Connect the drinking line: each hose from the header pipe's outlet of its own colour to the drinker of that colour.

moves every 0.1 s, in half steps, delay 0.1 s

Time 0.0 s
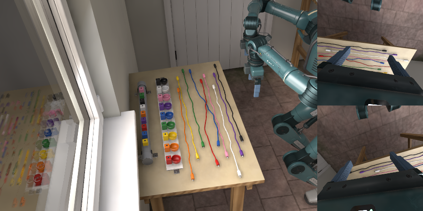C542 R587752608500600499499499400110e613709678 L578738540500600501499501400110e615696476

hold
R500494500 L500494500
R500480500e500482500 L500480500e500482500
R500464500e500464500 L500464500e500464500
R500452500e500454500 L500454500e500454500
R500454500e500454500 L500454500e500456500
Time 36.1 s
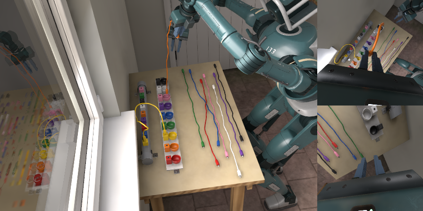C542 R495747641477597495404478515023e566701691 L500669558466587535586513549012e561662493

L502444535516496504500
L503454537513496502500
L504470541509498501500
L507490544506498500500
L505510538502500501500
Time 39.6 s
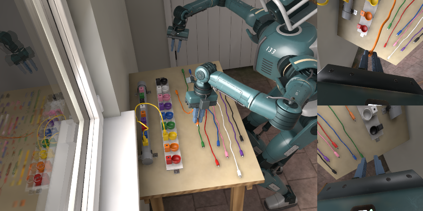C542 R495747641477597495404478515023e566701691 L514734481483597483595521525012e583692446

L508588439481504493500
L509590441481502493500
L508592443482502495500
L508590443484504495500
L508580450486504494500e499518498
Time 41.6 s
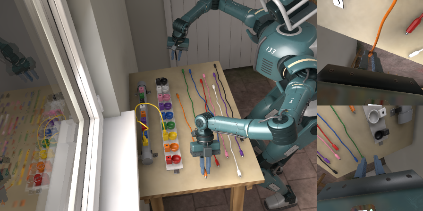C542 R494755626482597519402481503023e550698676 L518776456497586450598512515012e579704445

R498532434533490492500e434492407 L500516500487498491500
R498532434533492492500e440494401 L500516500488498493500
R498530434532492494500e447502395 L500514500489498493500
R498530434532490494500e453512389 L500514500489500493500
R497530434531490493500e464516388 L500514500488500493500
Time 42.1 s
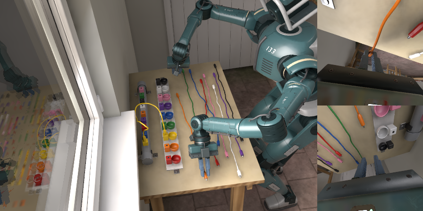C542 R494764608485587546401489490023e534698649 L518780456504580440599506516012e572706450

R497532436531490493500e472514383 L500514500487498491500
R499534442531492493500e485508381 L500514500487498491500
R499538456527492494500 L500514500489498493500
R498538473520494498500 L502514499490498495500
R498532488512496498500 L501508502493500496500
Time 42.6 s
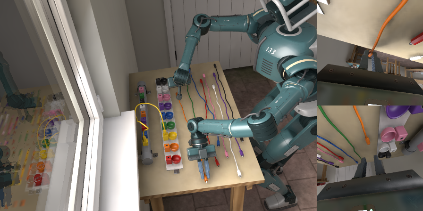C542 R494773595486573567402498481023e530704622 L518784456511573432599501517012e566709455

R499522496506496498500 L500506500495500497500
R500512500504498499500
R500506500 L500502500499500498500
hold
hold
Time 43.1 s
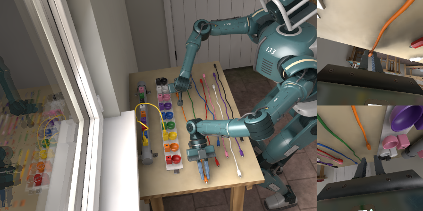C542 R494777594486571569402500480023e530706619 L518785456512571430599500517012e565709456

hold
R499522509
R496544516
R496550514
R495540506501500502500
R498528501
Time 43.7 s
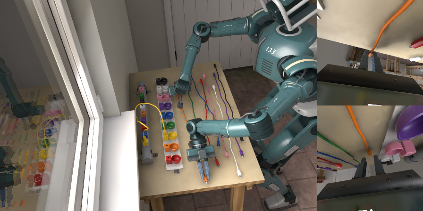C542 R493785597486571569402500480023e530712619 L518785456512571431599500517012e565709456

R500518500
R500508500
hold
R500502500498500501477
hold
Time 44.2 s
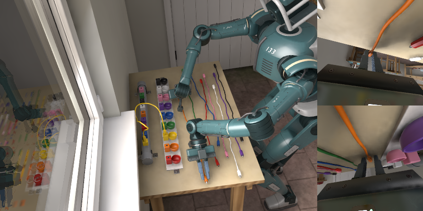C542 R493788597485571569402499480022e530713618 L518785456512571431599500517012e565709456

hold
hold
hold
hold
R500488500496502501500 L500490500502498501500
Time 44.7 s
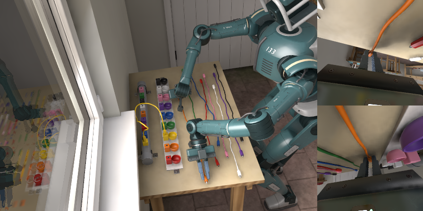C542 R493788597485571569402499480012e530713619 L518785456512571431599500517012e565709456

R500472500492506502500 L501480502506494505500
R502452499485512505500 L501466504513488509500
R501444498479518506500 L501458504519486513500
R501444498473520508500 L501454502521482514500
R501450498471522509500 L501454504524480516500
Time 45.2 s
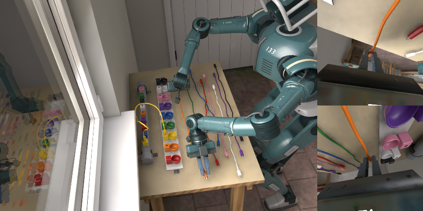C542 R493776596489581558401492493012e530705628 L518776457512580442596506528012e571705451

R497456497471522509500 L497456505526482515500
R493460496471524509500 L496460507526482515500
R487464498471524509500 L492466509524480516500
R480470498471522509500 L487470512524480516500
R476472497473522508500 L485472513524482516500
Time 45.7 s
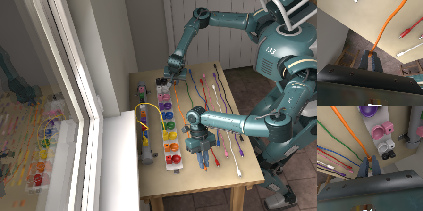C542 R491766595492593536403485517012e532700640 L516766459507593464588512547012e579703446

R474474497473522508500 L485474513524482516500e518490490
R475476493471522509500 L484478515526482515500
R477480492471522509500 L482482518526482515500
R476484491471522509500 L481486520526480515500
R475484487471522509500 L482486522526480515500
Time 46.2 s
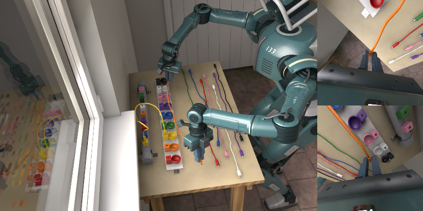C542 R484759593490599512410486541012e534699648 L512760463497599486576511564012e583702443

R475486487472522511500 L482486522524482516500
R477486486472522511500 L480488523524482518500
R479488479471522509500 L480490531524482518500
R482492470471522509500 L479492540526480515500
R488494455471522509500 L476494551526482515500
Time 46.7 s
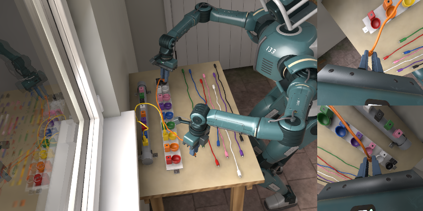C542 R478756588482598489422492562012e535701653 L506757471482598507562506578012e586704442

R492496448471522509500 L474496560526482515500
R495498443472522511500 L474500565526482515500
R494502441472522511500 L472500565524482518500
R489502443472520513500 L473502561522482518500
R483502445473518515500 L471506555521484521500e498506501
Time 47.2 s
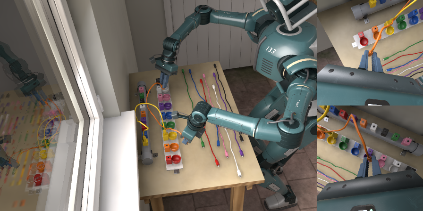C542 R476756573469590469436504577012e535705653 L499757487465591523547496588012e586706442

R470508449479514521500 L469516543516488526500
R454514453483508526500e491514478 L469526528511492530500
R445520456486506529500 L469536520508496533500
R442518461490504530500 L469538516506498532500
R450518465494502523500 L472536513505498522500
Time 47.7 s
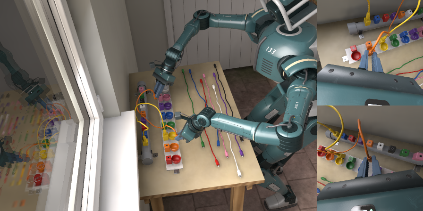C542 R464759560447575459442503581012e533710647 L490764495440575528542499591012e586711441

R458516473496502514500 L478532511504498513500
R472512484 L486524509
R485506492 L493514504499500502500
R493502496501500502500 L496506501
L498504501
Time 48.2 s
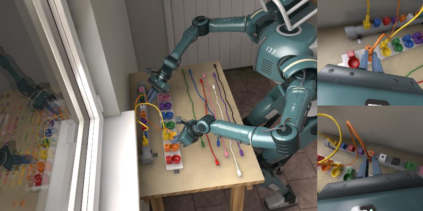C542 R458762556442570459442501582012e531713641 L486770497435571529542501591012e584714443

L498502501
hold
hold
R481508487 L480510508
R463516474 L459518517
R465520475 L460518514e463504522
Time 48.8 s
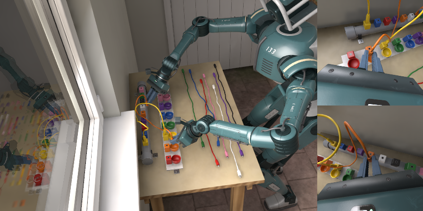C542 R455763554442570459442501582012e531715636 L483771498436571529542501591012e579715445

R479514486 L475512508e474500516
R492510494 L489510504500500500500
R497514497 L497516503
R498520501 L500520500
R500528500 L500524500
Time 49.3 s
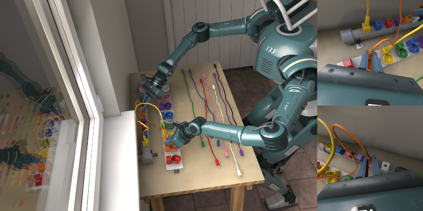C542 R451767551442570459442500582012e530717632 L479775500436571529542501591012e576716447

R499544498 L498538499
R499562498 L498552499
R499576498 L498564499
R500588500 L498568501
R502588501 L500570500
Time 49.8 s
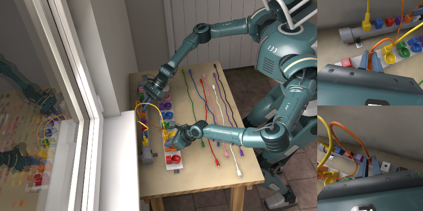C542 R451769551438566457442500582012e531720632 L479778500432567530542502591012e576719448

R502576499 L499566498
R502552499 L499544498
R502526499 L499520498
R502510501 L500506500e494482502
R502500501 L502496499
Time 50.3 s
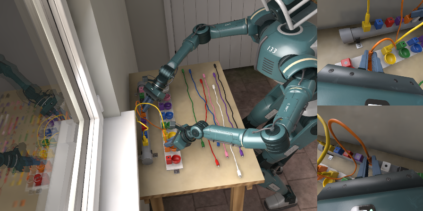C542 R451769551440567457442500582012e530719632 L478778500434569530542501591012e576718447

L502494499
R502498501
hold
hold
L502498499
R502498501
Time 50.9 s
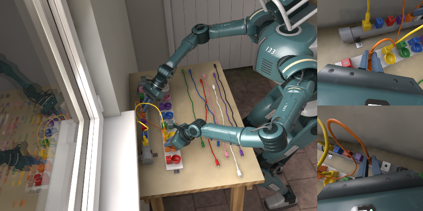C542 R450769551441570458442500582012e530719632 L478778500436571529542501591012e575717448

hold
hold
L500500500
hold
hold
hold
R502498501501500498512 L500500500500500500512
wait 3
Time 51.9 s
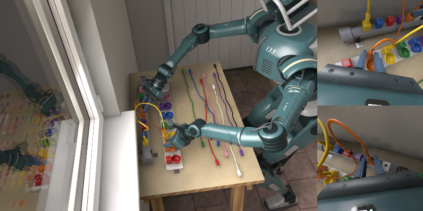C542 R451769551442570459442501582024e530719631 L478777500436571529542501591024e575717448

L500500500
R506494505 L508492498
R516484510 L519478492
R534472523502498499500 L533464484498500499500
R553462538506496498500 L546456480494502495500
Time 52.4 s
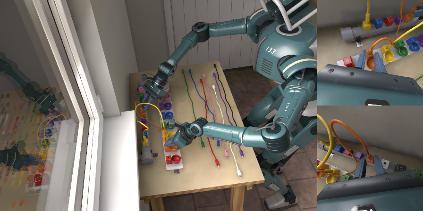C542 R454766554443571459442500581024e531716637 L482773498436572528542501591024e579715445

R570464552511494495500 L551460482489506491500
R583478558517492493500 L545476490483510486500
R586490562520490492500 L535494500478514484500
R583496567522488489500 L529504506474516483500
R569502567525486486500e525468553 L524506509473516481500
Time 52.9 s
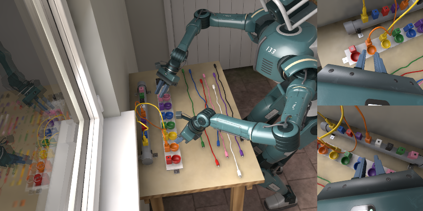C542 R475760569450579466436492576024e536708656 L493768497448583521551510585024e583710443

R552508568529484485500 L521508508473516479500e470476518
R538510568531482484500 L523508508473516479500e467476521
R527512567531482484500 L523504508473516481500e470478520
R525516568531482484500 L525508507473514481500
R522514566531482486500 L523506508473514481500
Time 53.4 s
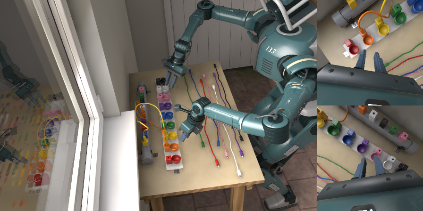C542 R485763588465592483423482561024e540702663 L500769499467594506566519573024e574705448

R523512568531482486500 L523504508473516481500
R523512568533484484500 L523506508473516481500
R521510569533484484500 L523506508473516481500
R521510569531482486500 L521504508473516481500
R521510569531482486500 L523502506473516481500
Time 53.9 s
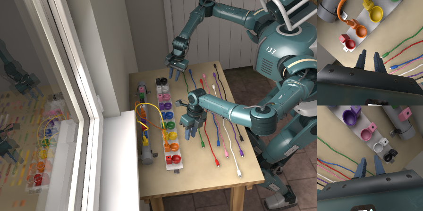C542 R491766606478597506412477542024e542700666 L506770501484598486579522557024e565701456

R523510568531484486500 L523502508475514480500
R521508567531484486500 L523502506475514480500
R521508569531482486500 L521502506473516481500
R521508569531482486500 L521502506473516481500
R521508567531484486500 L523500508473516481500
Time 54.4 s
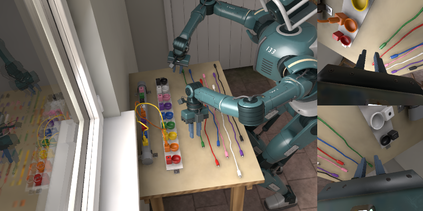C542 R497768625487594532404480520024e544698669 L512771503498593464590518540024e557699466

R521508567531484484500 L523500506473516481500
R519506568531484484500e506490506 L521500506473516481500
R519506568531482486500 L519502507473516481500
R517508564531482486500 L519504507473516481500
R516516554529484487500 L516512505476514482500
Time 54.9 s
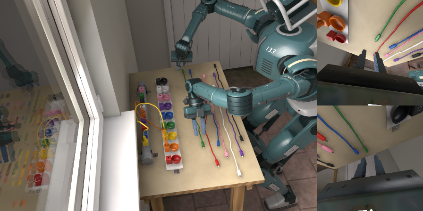C542 R501770643492582556401490500024e545697671 L517771505507581442597508522024e550698478

R512528538529484487500 L511524503478514482500
R505530522524488490500 L506528498481510487500
R501524510515492493500 L501524498487506491500
R501514502507496496500 L502514499494504495500
R500508500 L501508502498502499500
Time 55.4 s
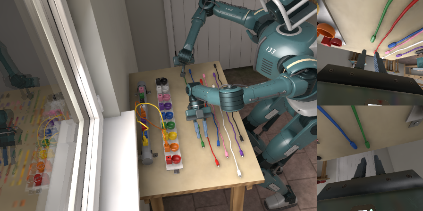C542 R503776649492571569401499489024e542700667 L519777505510571430599500513024e546703486

R500504500 L500504500
L500502500500500500500
hold
hold
R500520500 L500520500
R500540500 L500542500
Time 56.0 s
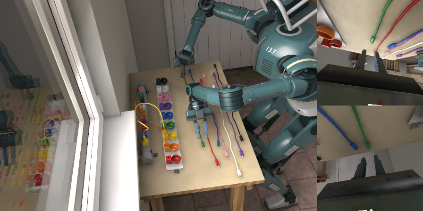C542 R503777649492571570401499489024e542701666 L519777505509570430599500513024e545704486

R500548500502498499500 L500548500
R500540500 L498540501
R500528500 L500528500
R500518500 L500518500
R500508500
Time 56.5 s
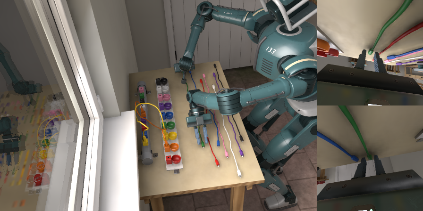C542 R503787649491571570401499488024e540707664 L519788505510570429599500513024e544710488

L500502500
R500500500500500500476 L500502500502500499476
hold
hold
hold
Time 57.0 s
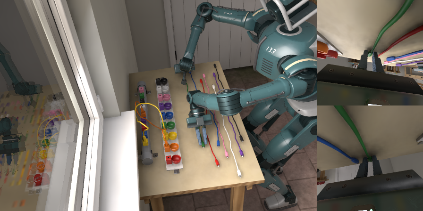C542 R503788649491571570401499488012e540707664 L519788505510571430599499513012e545710488

hold
hold
R499488498496502501500 L498488501502498501500
R499472498492506502500 L500470500506496505500
R501454496485512507500 L501452502513490509500
R501446496480516508500 L502442506518484511500
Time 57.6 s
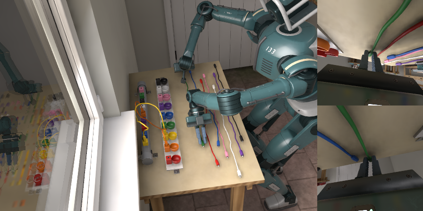C542 R503784648492573567400498491012e542704667 L519784506510573432599501515012e546706484

R500446494476518510500 L501444504521482514500e521458460
R498450494473520508500 L501450504524480516500
R493456492471522509500 L497456503526480515500
R486460490472522511500 L492460502526480515500
R477466486472520511500 L489466499526480515500
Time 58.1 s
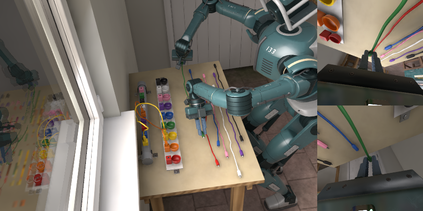C542 R502770646496587549401489511012e550699677 L519770507509587452594509534012e553697472

R468468483472520511500 L484470496526480515500
R463470480472522511500 L480472496526480515500
R462474478472522511500e502494501 L478474496524480516500
R461476476472520511500e499492498 L477478499524480516500
R460478472472520511500 L478482503526480515500
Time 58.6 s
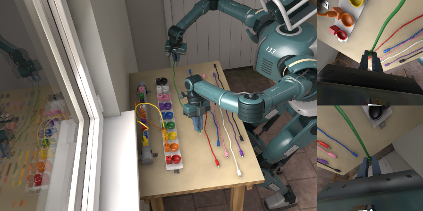C542 R493762641494597525407486534012e551697678 L514762506502597474584513553012e561696462

R460482471472520511500 L476484505526480515500
R462486470472520511500 L476486505526482515500
R461486468472522511500 L475488506526480515500
R460486466472522511500 L475488508526480515500
R465488461472520511500 L474488516524480518500
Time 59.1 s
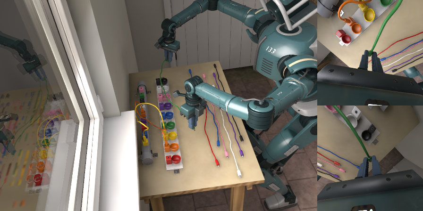C542 R482757633488599500417489555012e550698677 L507758507490599497570509571012e566698456

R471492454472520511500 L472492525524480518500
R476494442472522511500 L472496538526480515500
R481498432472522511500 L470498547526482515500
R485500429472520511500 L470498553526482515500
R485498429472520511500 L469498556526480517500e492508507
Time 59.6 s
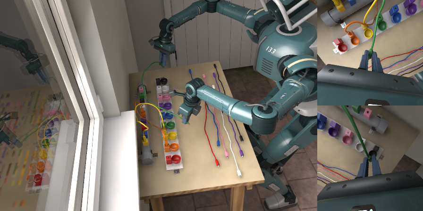C542 R476755618476595478430499572012e549701676 L499757516474595516555501584011e567702455

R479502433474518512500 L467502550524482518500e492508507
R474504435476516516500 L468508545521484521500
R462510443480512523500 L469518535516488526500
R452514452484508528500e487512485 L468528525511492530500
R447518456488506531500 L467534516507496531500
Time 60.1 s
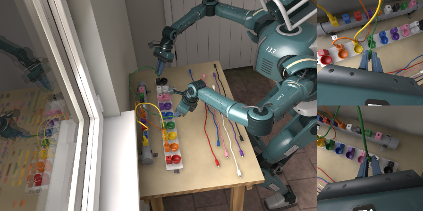C542 R468757601458583463441506580012e546705673 L490759528452583527543495590011e565706456

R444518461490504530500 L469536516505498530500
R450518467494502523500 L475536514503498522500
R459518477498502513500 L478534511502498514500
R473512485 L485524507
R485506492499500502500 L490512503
